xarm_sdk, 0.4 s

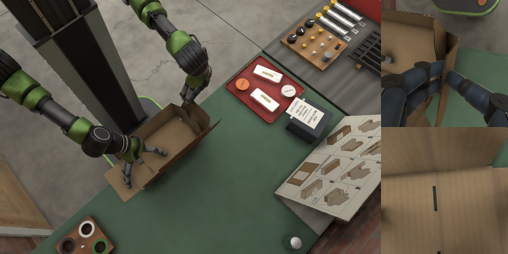R 393 -112 13, 48 -5 -88, -4 -100 3, 126, tips 0 -84 140, 12 84 141, -12 83 141. L 341 162 120, -2 -35 -94, -1 94 -35, 0, tips 0 9 143, 12 -5 145, -12 -6 145. Base. Camera 702 -137 989, -30 24 -92, 69 72 -4
right.set_servo_cartesian([393.0, -112.5, 13.1, 177.8, -28.5, -1.1])
right.set_gripper_position(850)
right.move_thumb(0.0, -83.8, 140.3)
right.move_index(11.5, 83.8, 141.1)
right.move_middle(-11.5, 82.8, 141.0)
left.set_servo_cartesian([340.8, 161.6, 119.7, -159.8, -1.3, 180.0])
left.set_gripper_position(0)
left.move_thumb(0.0, 8.7, 143.4)
left.move_index(11.5, -4.8, 145.0)
left.move_middle(-11.5, -5.7, 145.5)
base.move(0.0, 0.0, 0.0)

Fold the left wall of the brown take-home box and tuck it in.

right.set_servo_cartesian([390.9, -112.2, 5.6, 178.2, -28.0, -0.4])
right.move_thumb(0.0, -79.8, 142.3)
right.move_index(11.5, 83.7, 141.2)
right.move_middle(-11.5, 64.8, 149.3)
left.set_servo_cartesian([340.9, 144.9, 82.3, -177.3, 13.9, 180.0])
left.move_thumb(0.0, -0.7, 140.0)
left.move_index(11.5, 4.8, 141.1)
left.move_middle(-11.5, 4.1, 140.8)
